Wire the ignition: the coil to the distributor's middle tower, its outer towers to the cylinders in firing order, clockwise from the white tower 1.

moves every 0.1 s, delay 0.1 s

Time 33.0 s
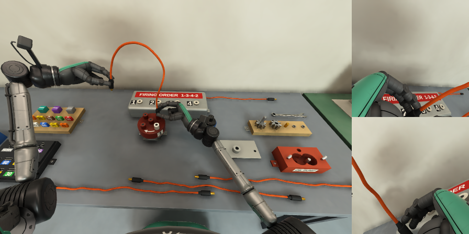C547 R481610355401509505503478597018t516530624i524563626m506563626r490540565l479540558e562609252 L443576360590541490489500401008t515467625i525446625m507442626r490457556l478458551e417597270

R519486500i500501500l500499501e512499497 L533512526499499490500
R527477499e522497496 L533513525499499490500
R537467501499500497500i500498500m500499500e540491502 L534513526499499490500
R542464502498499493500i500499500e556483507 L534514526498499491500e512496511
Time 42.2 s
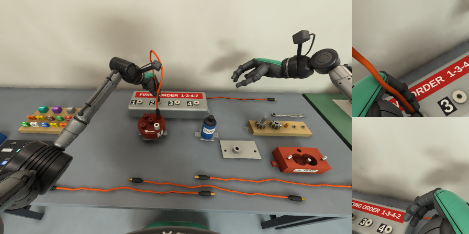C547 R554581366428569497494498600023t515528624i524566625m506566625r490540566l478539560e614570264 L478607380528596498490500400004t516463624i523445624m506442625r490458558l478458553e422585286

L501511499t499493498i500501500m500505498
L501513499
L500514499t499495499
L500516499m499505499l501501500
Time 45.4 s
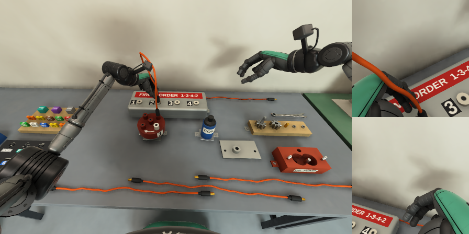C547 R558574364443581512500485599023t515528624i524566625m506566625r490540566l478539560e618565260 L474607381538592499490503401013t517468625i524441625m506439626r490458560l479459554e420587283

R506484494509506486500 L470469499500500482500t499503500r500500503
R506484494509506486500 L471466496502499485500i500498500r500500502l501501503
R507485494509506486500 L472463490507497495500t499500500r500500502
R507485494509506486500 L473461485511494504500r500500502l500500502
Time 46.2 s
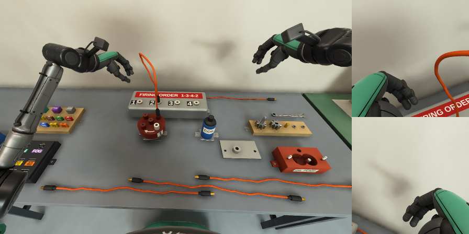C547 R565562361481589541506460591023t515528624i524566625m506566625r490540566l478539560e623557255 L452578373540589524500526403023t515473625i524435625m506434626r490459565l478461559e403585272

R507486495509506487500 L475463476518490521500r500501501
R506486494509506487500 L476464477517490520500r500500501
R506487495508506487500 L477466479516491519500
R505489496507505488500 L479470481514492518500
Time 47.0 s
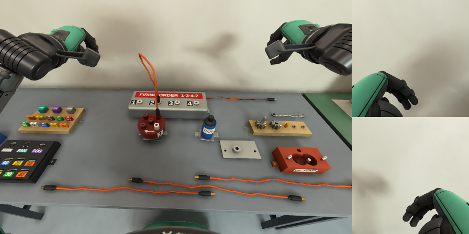C547 R570553359512581558502442581023t515528624i524566625m506566625r490540566l478539560e623556255 L435555360491579560500561420023t515473625i524435625m506434626r490460566l478461559e389579260

hold
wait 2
B500498500
B501491500
B501481500
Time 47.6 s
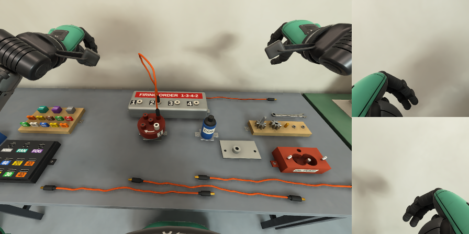C547 R570553359513581558502442581023t515528624i524566625m506566625r490540566l478539560e623556255 L434555360491579560500560420023t515473625i524435625m506434626r490460566l478461559e389578260

R503500500500500500500 B502471499
B503462499
B504453499
B504446500
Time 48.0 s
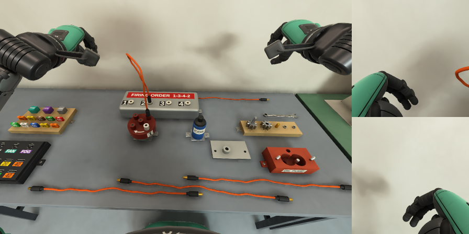C547 R570553359513581558501442581023t515528624i524566625m506566625r490540566l478539560e621556255 L434555360491579560500560420023t515473625i524435625m506434626r490460566l478461559e387578260

B504442499
B505439499
B505437499
B505437499
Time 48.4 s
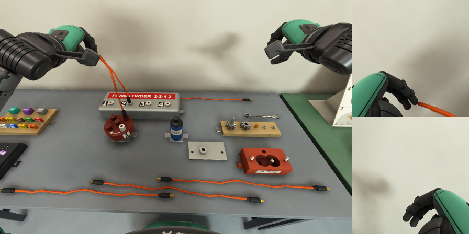C547 R570553359513581558502442581023t515528624i524566625m506566625r490540566l478539560e620556255 L434555360491579560500560420023t515473625i524435625m506434626r490460566l478461559e386578260

B504439499
R500500500 B504443499
B504448499
B504455499
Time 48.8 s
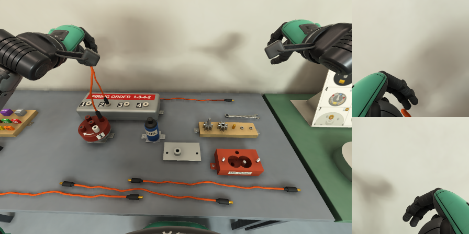C547 R570553359513581558502442581023t515528624i524566625m506566625r490540566l478539560e620556255 L434555360490579560499560420023t515473625i524435625m506434626r490460566l478461559e386578259

B503463500
B502472500
B501482500
hold
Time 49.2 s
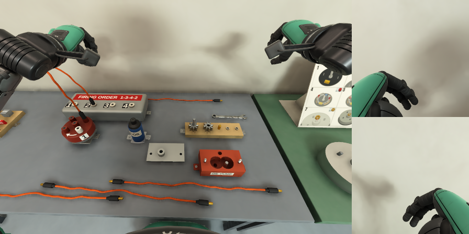C547 R570553359513581558502442581023t515528624i524566625m506566625r490540566l478539560e621556255 L434555360490579560499560420023t515473625i524435625m506434626r490460566l478461559e387578259

hold
hold
hold
hold
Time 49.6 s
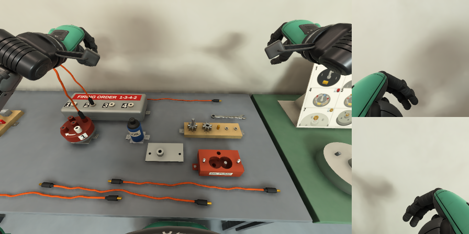C547 R570553359513581558501442581023t515528624i524566625m506566625r490540566l478539560e624556255 L435555360491579560500560420023t515473625i524435625m506434626r490460566l478461559e390578260

hold
hold
hold
hold
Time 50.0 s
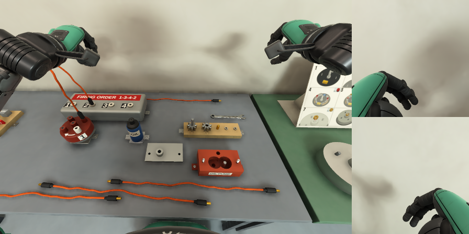C547 R570553359513581558502442581023t515528624i524566625m506566625r490540566l478539560e623556255 L434555360491579560499560420023t515473625i524435625m506434626r490460566l478461559e389578260

hold
hold
hold
R498506505498500500500t500498500i500502500m500502500
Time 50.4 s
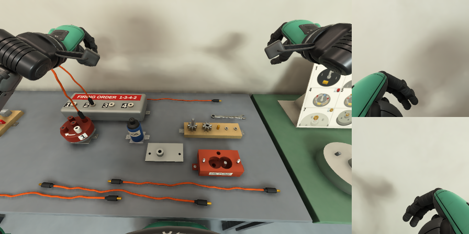C547 R570553359513581558502442581023t515528624i524566625m506566625r490540566l478539560e623556255 L434555360491579560499560420023t515473625i524435625m506434626r490460566l478461559e389578260

R495513512494500500500t500497500i500503500m500503500
R490525524489500501500m500503500
R487536534485501501500
R482545542482501501500
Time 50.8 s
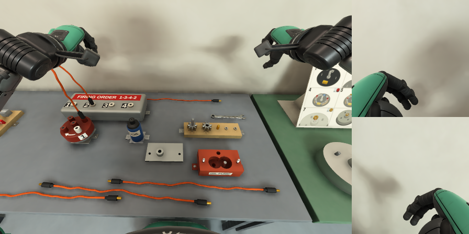C547 R567560365513586549502450587029t514525624i524569625m506569625r490540566l478539560e619560261 L434555360491579560499561420023t515473625i524435625m506434626r490460566l478461559e389578260

R480550545480501501500
R479552547479500501500
R479552546479500501500
R481551542482501501500
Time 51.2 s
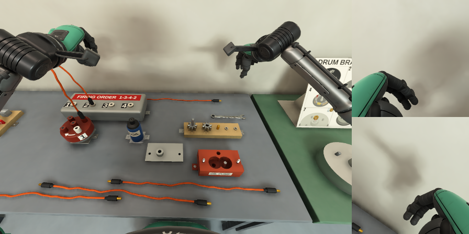C547 R559580382513597523503477597029t514525624i524569625m506569625r490540566l478539560e604567279 L434555360491579560499560420023t515473625i524435625m506434626r490460566l478461559e389578260

R483551537485501501500
R487550528490500501500
R491549520495500501500
R495548514e482507505
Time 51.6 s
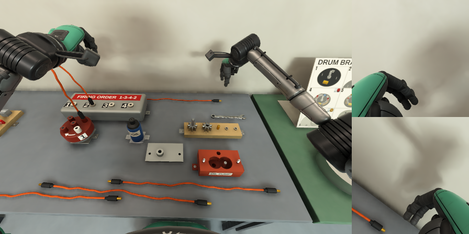C547 R553601394512599503503496600029t514525624i524569625m506569625r490540566l478539560e586567292 L434555360491579560500560420023t515473625i524435625m506434626r490460566l478461559e389578260

R496548511
R497544510
R497540508
R497529507
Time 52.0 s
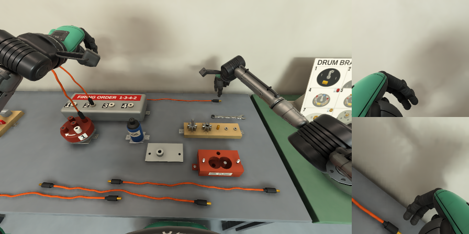C547 R551619399512599503503497600029t514525624i524569625m506569625r490540566l478539560e578570294 L434555360491579560499560420023t515473625i524435625m506434626r490460566l478461559e389579260

R498519504
R500509502
R501503500500500500500
hold
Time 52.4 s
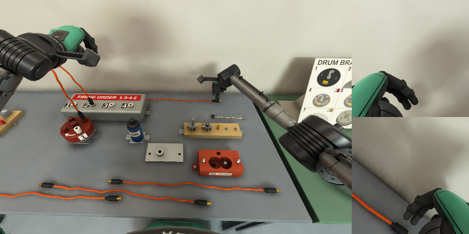C547 R550626401512599503503496600029t514525624i524569625m506569625r490540566l478539560e573572295 L434555360491579560499560420023t515473625i524435625m506434626r490460566l478461559e389579260

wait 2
R500502501
R499505503
R498508506500499500500
R498511508
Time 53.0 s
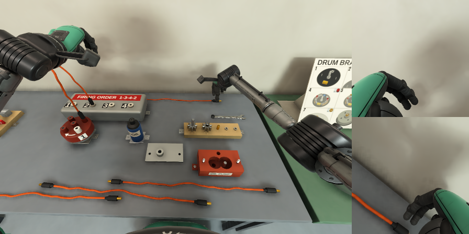C547 R550627401512599503504497600029t514525624i524569625m506569625r490540566l478539560e572572295 L434555360491579560499560420023t515473625i524435625m506434626r490460566l478461559e389579260

R498514508500499500500
R499515506
R500513503
R500511501
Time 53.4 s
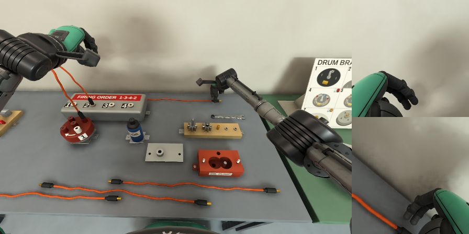C547 R549632404512599503502497600029t514525624i524569625m506569625r490540566l478539560e566570297 L434555360491579560500560420023t515473625i524435625m506434626r490460566l478461559e389579260

R500508500
R500505500
R501505500t501500500
hold
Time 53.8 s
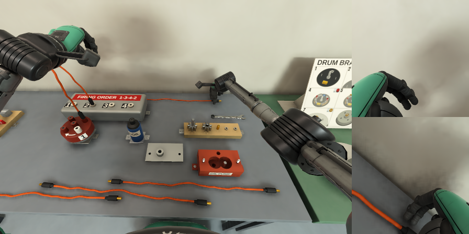C547 R549635405512599503502496600029t514525624i524569625m506569625r490540566l478539560e563569298 L434555360491579560499561420023t515473625i524435625m506434626r490460566l478461559e389579260

Rt502500500
hold
Rt502501500
R501503499t501505500i500496500m500495500 Lt500503500i500497500m500497500
R502502499
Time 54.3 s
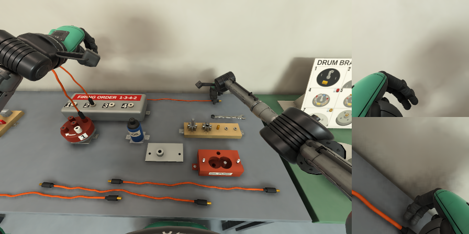C547 R549635405512599503502497600030t514524624i524569625m506569625r490540566l478539560e562569299 L434555360491579560499561420023t515473625i524435625m506434626r490460566l478461559e389579260

R502501500i500496500m500495500 Li500497500
Rt501505500i500496500m500495500
Ri500496500m500495500
Rt500505500i500495500m500494500
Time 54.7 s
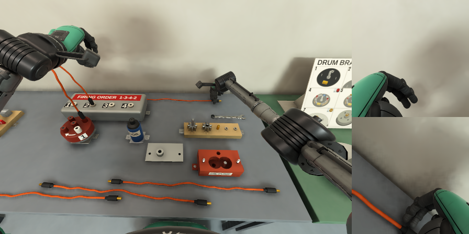C547 R550635405512599503502497600021t515527624i524564625m506563626r490540566l478539560e563569298 L434555360491579560499560420029t515475625i524431625m506431626r490460566l478461559e389579260

Rt500505500i500495500m500494500
R501502500t500506500i500495500m500497500
Rt500501499i500495500m500500499
Ri500495500
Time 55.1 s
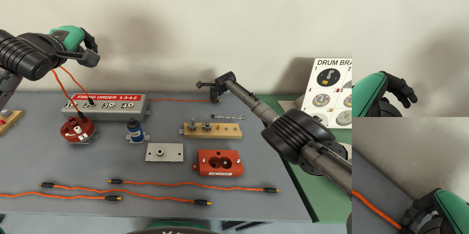C547 R550635405512599503502497600013t515530625i524558625m507558626r490540566l478539560e563569298 L434555360491579560499561420029t515475625i524431625m506431626r490460566l478461559e389579260

Ri500495500 L502501502499500500500
Rt501507499i499498499m500497499 L504503504498500500500
Rt502518495i498495497m499492497r500500498l501501498 L509509508496500500500
Rt503526491i497491495m499489495r500500497 L516516513493501501500
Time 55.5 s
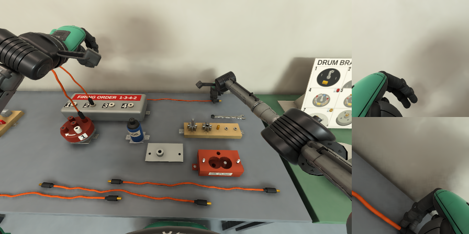C547 R550635405512599504502496600011t514530624i524554626m507558625r490540566l478539560e563569298 L435556361491580559499559420029t515475625i524431625m506431626r490460566l478461559e390579261

Rt503527490i497489495m499488494r500500497l501501497 L523523519490501501500
R501502500r500500497 L528527525488501501500
R501500500i498488495r500500497l500500498 L531530528486501501500
R501498500m499487494r500500497l500500498 L532531528486501501500
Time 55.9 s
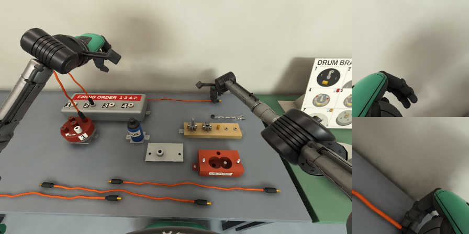C547 R550635405512599503502496600008t514533624i523555625m506558625r490540562l479540556e563570298 L443564367490587549498549413029t515475625i524431625m506431626r490460566l478461559e397580271

R504492499r500500497l500500498 L533531527486502501500
R508485498 L532531527486502501500
R517481495r500501497l500501498 L532531527486501501500
R527480493 L532532527486501502500
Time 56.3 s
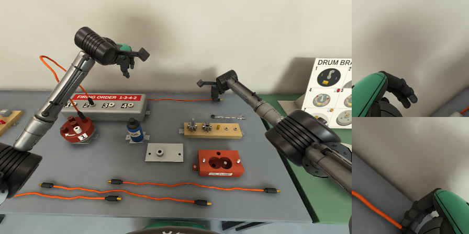C547 R551632404512599503502496600008t514533624i524555625m506558625r490540559l479540554e567570297 L456577378490595530495530405029t515475625i524431625m506431626r490460566l478461559e410580283

R539483490 L532532526487501501500
R547486488500501500500r499501499l500501498e540501486 L530532525488501501500
R553492486 L527534523490501500500
R554494486500502500500 L522536519492501500500
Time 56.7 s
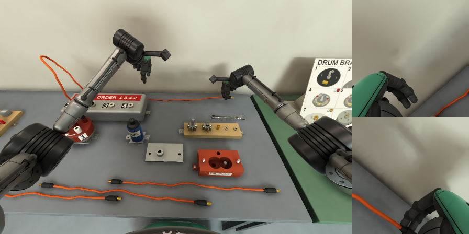C547 R565626401512599503503496600008t514533624i524555625m506558625r490541557l478541552e580571293 L469590388488599512494511401029t515475625i524431625m506431626r490460566l478461559e426577294

R554496486500502500500r500502499 L517538515496501500500
R553497485500502500500 L512540511499500500500
R551498486500502500500 L509540508
R548498487500502500500 L508538507
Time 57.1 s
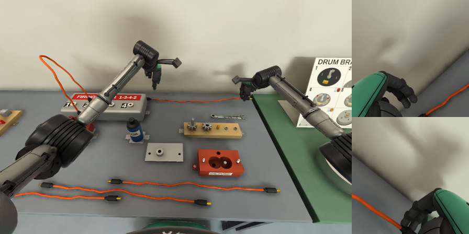C547 R587624395513599503505496600008t514533624i524555625m506558625r490543556l478542551e593571286 L476605394488599504492503400029t515475625i524431625m506431626r490460566l478461559e436575297

R539498490 L507531505
R528499492500501500500 L504521504
R515499496 L503511502
R506499498 L500505501500500500500
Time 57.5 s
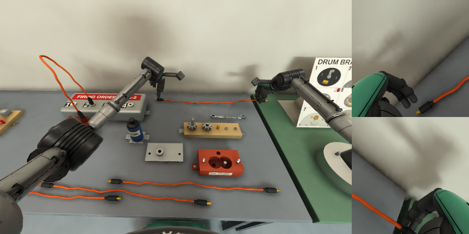C547 R603623391512599503507496600008t514533624i524555625m506558625r490543556l478542551e599570281 L479617396488599504493503400029t515475625i524431625m506431626r490460566l478461559e440577296

hold
hold
hold
R500499500 L500499500
R500498500 L500498500
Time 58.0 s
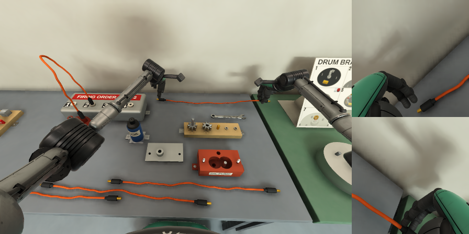C547 R605623391512599503508496600008t514533624i524555625m506558625r490543556l478542551e600570281 L479619397488599504493503400029t515475625i524431625m506431626r490460566l478461559e441577296

Re505503500 Le496505503
Re507508500 Le494511504
Re508513500 Le494517504
Re506512500 L501498500e496514504
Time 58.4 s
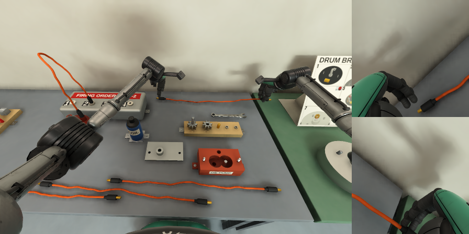C547 R605621390513599503508496600008t514533624i524555625m506558625r490543556l478542551e601569280 L479616396488599504493503400029t515475625i524431625m506431626r490460566l478461559e440576297

R500499500e504509500 L500500500e497511503
Re502505500 Le499506502
hold
L500498499
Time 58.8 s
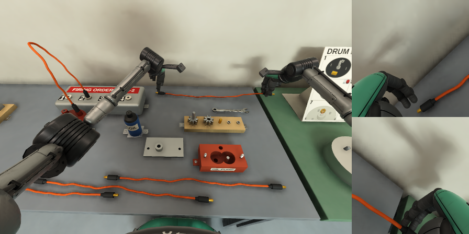C548 R604615388513599503508496600008t514533624i524555625m506558625r490543556l478542551e603567278 L479611394488599504493503400029t515475625i524431625m506431626r490460566l478461559e439575296

hold
hold
L500501500
L500501500
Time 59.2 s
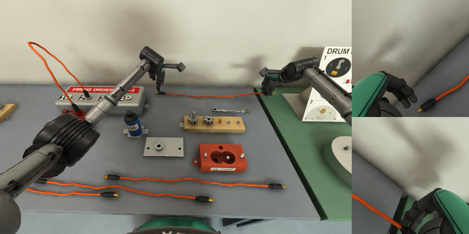C548 R605615388512599503508496600008t514533624i524555625m506558625r490543556l478542551e603567278 L479610394488599504493503400029t515475625i524431625m506431626r490460566l478461559e439575296

L501503502
L502506504500501500500
L504511507
L505516510500502500500
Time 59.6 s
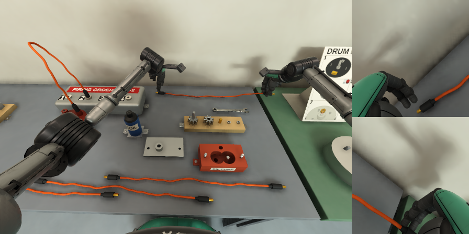C548 R605615388512599503508496600008t514533624i524555625m506558625r490543556l478542551e603567278 L480612395488599504492503400029t515475625i524431625m506431626r490460566l478461559e440575296

L506520512500502500500
L506521512501502500500
L505519510501502500500
L503518507
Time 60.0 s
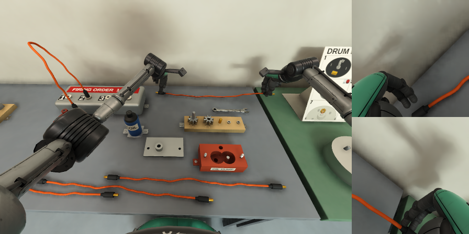C548 R604615388512599503508496600008t514533624i524555625m506558625r490543556l478542551e603567278 L482619400488599504490503401029t515475625i524431625m506431626r490460566l478461559e446573298

L502515503
L501512501
L501509500
L500506500
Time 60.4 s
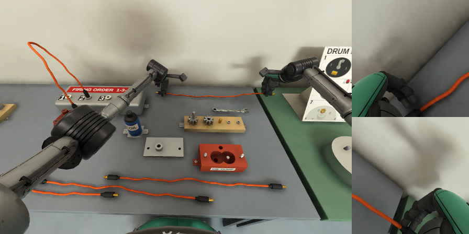C548 R604615388512599503508496600008t514533624i524555625m506558625r490543556l478542551e603567278 L483626402488599505489503401029t515475625i524431625m506431626r490460566l478461559e450571298

hold
hold
hold
L498503501t501494500i500504500m500505500
L497502501t501493500i500505500m500506500
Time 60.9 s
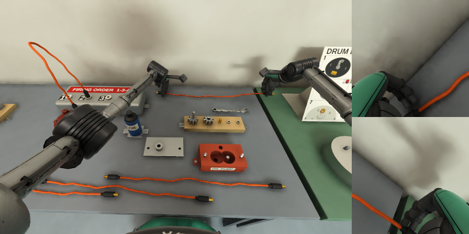C548 R604615389512599503508496600008t514533624i524555625m506558625r490543556l478542551e603567279 L483626402488599505488504401030t514476625i524431625m506431626r490460566l478461559e450571299

L497502501i500505500m500506500
Lt501494500i500505500m500506500
Lt500494500i500505500m500506500
Lt500493500i500506500m500506500
